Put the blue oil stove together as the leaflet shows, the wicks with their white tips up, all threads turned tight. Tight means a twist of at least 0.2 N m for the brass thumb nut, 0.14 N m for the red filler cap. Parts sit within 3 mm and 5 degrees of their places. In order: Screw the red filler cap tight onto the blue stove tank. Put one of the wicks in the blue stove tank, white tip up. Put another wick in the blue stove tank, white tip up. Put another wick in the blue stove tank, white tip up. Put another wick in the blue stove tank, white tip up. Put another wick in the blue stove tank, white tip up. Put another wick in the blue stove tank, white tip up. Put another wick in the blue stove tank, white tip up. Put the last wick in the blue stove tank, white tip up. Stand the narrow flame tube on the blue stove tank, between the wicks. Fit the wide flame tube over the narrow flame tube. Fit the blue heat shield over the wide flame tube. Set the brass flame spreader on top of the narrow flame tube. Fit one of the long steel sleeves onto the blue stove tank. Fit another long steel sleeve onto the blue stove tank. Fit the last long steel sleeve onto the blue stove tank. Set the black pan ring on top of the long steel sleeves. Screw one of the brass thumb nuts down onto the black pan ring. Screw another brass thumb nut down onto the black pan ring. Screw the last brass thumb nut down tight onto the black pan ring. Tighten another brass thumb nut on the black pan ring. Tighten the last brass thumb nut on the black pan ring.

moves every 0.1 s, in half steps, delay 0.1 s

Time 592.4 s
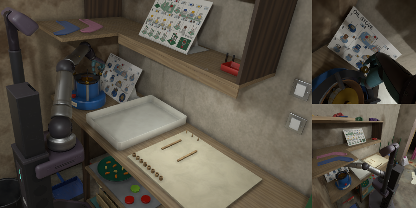C527 R412696728500600500572500570026t515520624i514578626m507544575r490540566l479539560e387649618

R514498485i500495500
R511498485i500494500
R509498484i500494500
Ri500493499
Ri501493499
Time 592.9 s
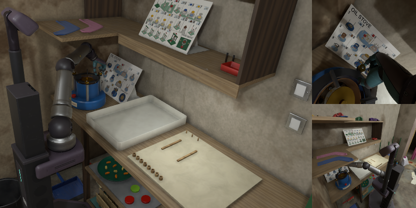C527 R415696726500600500572500570025t515520624i514577626m507544574r490540566l479539560e387647616

R500498494i501493499
hold
Ri501493499
hold
Ri501492499
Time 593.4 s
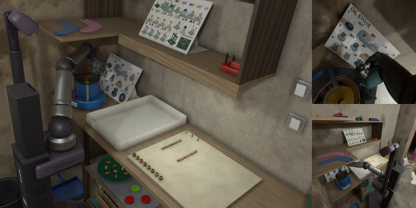C527 R415696725500600500572500570024t515520624i515575626m507544574r490540566l479539560e387646615

R497498494
R497498489
R498498485i501492499
R498496482
R495496482i501491498
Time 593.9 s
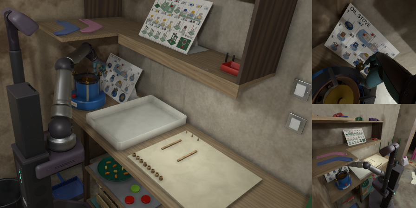C527 R415696724500600500572500570024t515520624i515574626m507544574r490540566l479539560e387645614

R491496483
R490498485
R488498486
R487498488i501496500e484496493
R484498491
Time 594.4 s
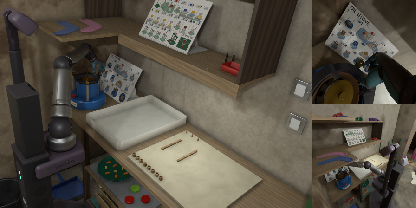C527 R414696721500600500572500569021t515520624i515570624m507544574r490540566l479539560e386642612

R483498492i501498500
R483498495i501499500
R483498498
R483498501i501500500
R485498502i500501501
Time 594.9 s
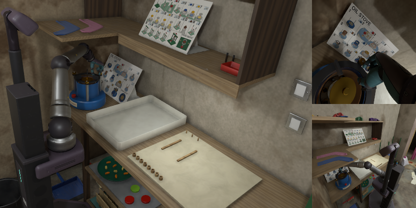C527 R411696720500600500572500569021t515520624i515569625m507544574r490540566l479539560e383641611

R485500505i500503501
R486500506
R488500507i500504500
R489500509i500505500
R492500512i500506501
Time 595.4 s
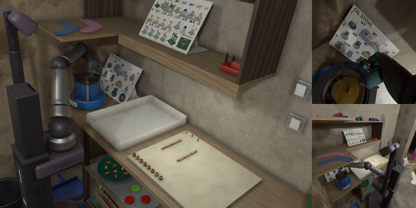C527 R408696721500600500572500569021t515521624i515569625m507544574r490540566l479539560e382643611

R493500513i500507501
R498500514i500507501
R500500514i500507501
R505500513i500507501
R509500511i500507500
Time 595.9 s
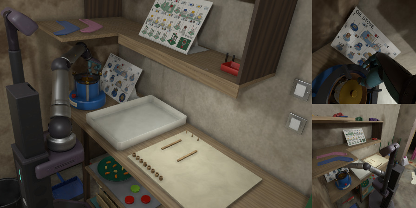C527 R406696725500600500572500570022t515521624i516571626m507544575r490540566l479539560e382646614

R510500510i499507500
R510500510
R513500509i498507500
R516498507
R517498505
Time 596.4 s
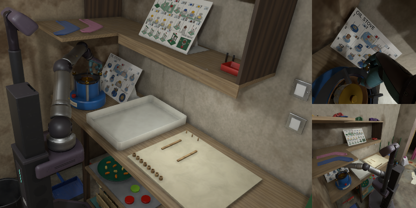C527 R408696727500600500571500570024t515521624i515575625m507544575r490540566l479539560e384649617

R517498502
R518498498i499503500
R518498495i499501501
R520498494
R518498492i499499500
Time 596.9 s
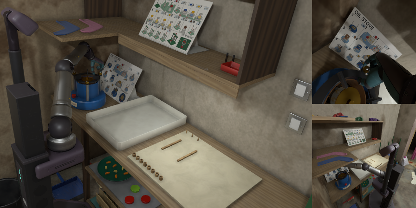C527 R411696728500600500571500570025t515520624i515578626m507544575r490540566l479539560e386650618

R518498489i499498500
R515498487i499497499
R514498485i499496499
R512498484i499495499
R511498483i500494500
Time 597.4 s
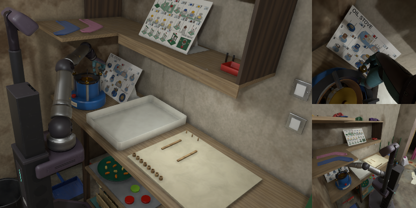C527 R414697727500600500571500570025t515520624i514578626m507544575r490540566l479539560e387648617

R506498481i500493500
R504498481i501493499
R502498480i501493499
R501498482i501492499
R497496483i501493499
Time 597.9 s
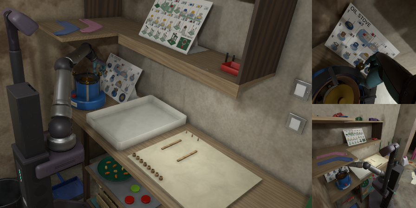C527 R415697724500600500572500570024t515520624i514575625m507544574r490540566l479539560e386645614

R492498485i501493499
R490498485
R487498485
R487496488
R484498491i501495500
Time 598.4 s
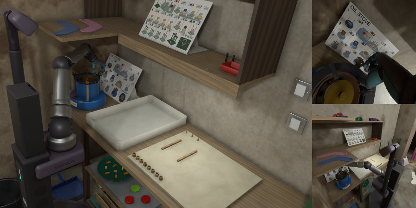C527 R414697721500600500572500569023t515520624i514572625m507544574r490540566l479539560e385642612

R484498493
R483498495
R483498498i501497500
R480498501i502498500
R482500502
